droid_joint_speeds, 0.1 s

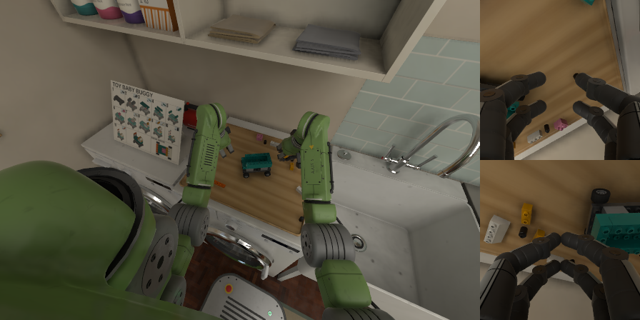R joints -24 23 41 57 143 121 43, 629 87 119, 32 22 -92, -53 85 2, 0, tips 18 -6 147, 18 9 147, -18 7 148, -18 -7 148. L joints 15 -17 79 61 135 125 -2, 552 345 118, 37 11 -92, 47 83 29, 31, tips 18 24 147, 18 -24 147, -18 -24 147, -18 24 147. Torso joints 687. Base. Camera 103 56 681, 57 26 -77, 43 -90 1

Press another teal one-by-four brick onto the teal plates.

[0.01, 0.00, 0.00, 0.00, 0.01, 0.00, 0.00, 1.00, 0.000, 0.028, -0.019, 0.000, -0.035, -0.023, 0.000, -0.054, -0.025, 0.000, 0.052, -0.029, 0.27, 0.04, -0.31, 0.26, -0.12, 0.02, 1.40, 0.76, 0.000, -0.012, 0.000, 0.000, 0.013, 0.000, 0.000, 0.000, 0.000, 0.000, 0.000, 0.000, 0.000, 0.000, 0.000, 0.00]
